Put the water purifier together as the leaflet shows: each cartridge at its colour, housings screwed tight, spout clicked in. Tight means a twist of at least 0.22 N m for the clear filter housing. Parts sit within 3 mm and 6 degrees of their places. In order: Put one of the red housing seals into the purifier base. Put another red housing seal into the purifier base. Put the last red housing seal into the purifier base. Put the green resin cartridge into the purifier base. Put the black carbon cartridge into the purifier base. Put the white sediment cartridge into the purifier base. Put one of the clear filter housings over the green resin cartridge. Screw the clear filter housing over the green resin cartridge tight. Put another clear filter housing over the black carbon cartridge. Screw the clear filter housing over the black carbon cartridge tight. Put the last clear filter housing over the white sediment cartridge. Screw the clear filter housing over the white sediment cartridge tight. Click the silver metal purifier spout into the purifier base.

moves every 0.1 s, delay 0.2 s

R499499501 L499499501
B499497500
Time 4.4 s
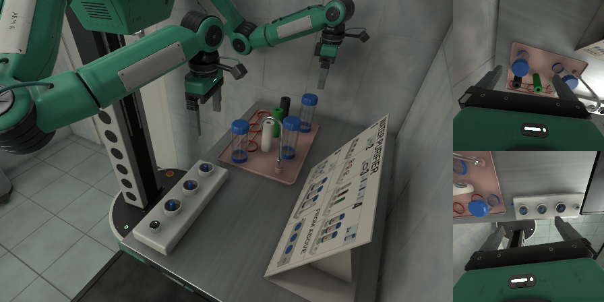C539 R485596396499600500464500407110e411559343 L580602471500600500464500407110e514582527

B496489500
B493478500
B489467500
B486458500
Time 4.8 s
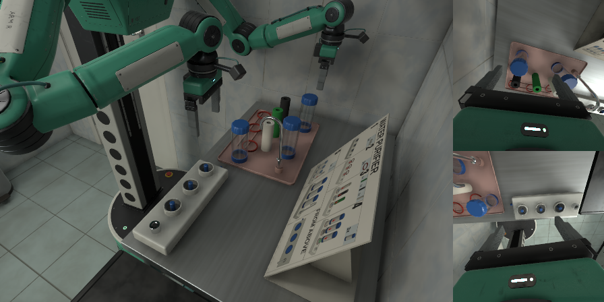C539 R481596392499600500464499407110e408559339 L576602467500600500464500407110e510582523

B483450500
B482444500
B480440500
B479439500
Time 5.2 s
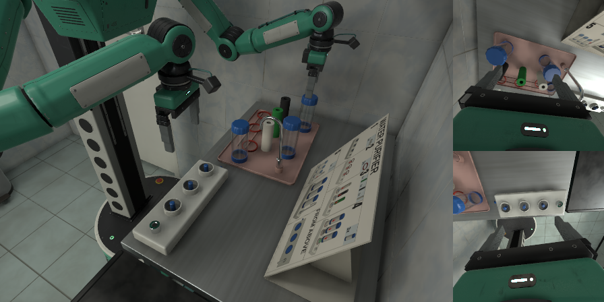C539 R468596376499600500464500407110e394559322 L562602450500600500464500407110e496583506

B479439500
B481440500
R500499502 B482444500
B484451500
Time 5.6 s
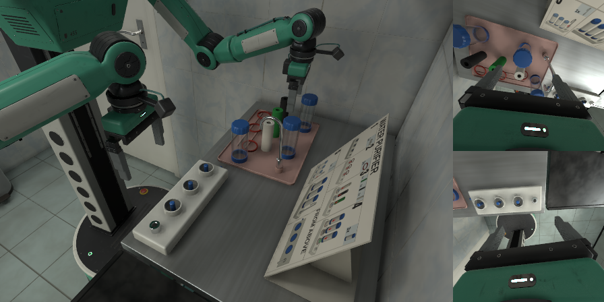C539 R450596354499600500464500407110e376559300 L544601429501600500464500407110e478582485

L501500503 B486459500
B489468500
B493478500
B497489500
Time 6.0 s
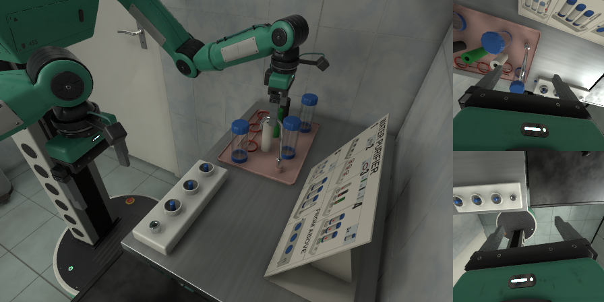C539 R437596339499600500464500407110e364559286 L532602414501600500464501407110e466582470

hold
hold
hold
hold
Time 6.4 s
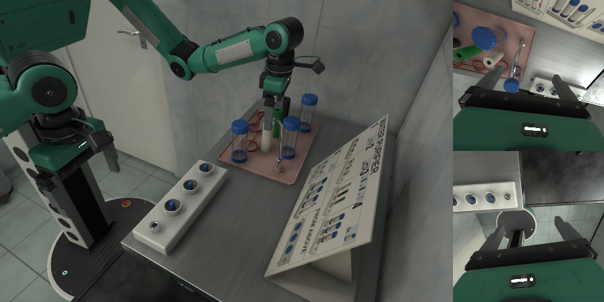C539 R436596337499600500464500407110e363559283 L531602412500600500464500407110e464582468

hold
hold
hold
hold
